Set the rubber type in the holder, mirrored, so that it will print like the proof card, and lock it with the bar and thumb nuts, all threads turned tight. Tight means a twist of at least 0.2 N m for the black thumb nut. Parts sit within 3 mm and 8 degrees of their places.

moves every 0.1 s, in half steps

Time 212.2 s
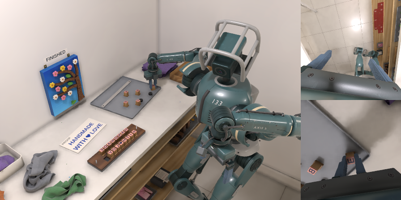C536 R496778668500600500590500544021e570713657 L551695418500600500450500586110e623656426

hold
hold
R500484500
R500464498
R500444496e502490500
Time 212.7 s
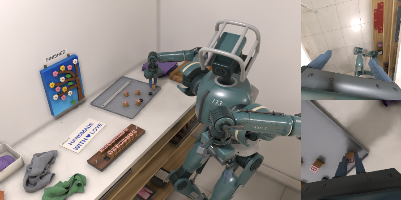C536 R496775667500600500590500544021e570712657 L551695418500600500450500586110e623656426

R498432490
R489438466500496500500
R480452439500488498500
R469468409500476498500e466494509
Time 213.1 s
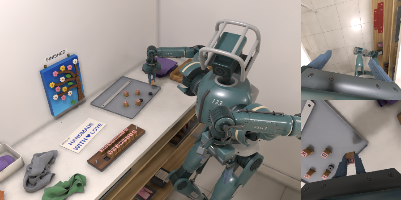C536 R493762660500600500588500548021e569709658 L551695418500600500450500586110e623656426

R460482391500464500500e454498512
R456490379498456502500e440498512
R458496377498452500500e424500511
R458498377498450500500e410502507
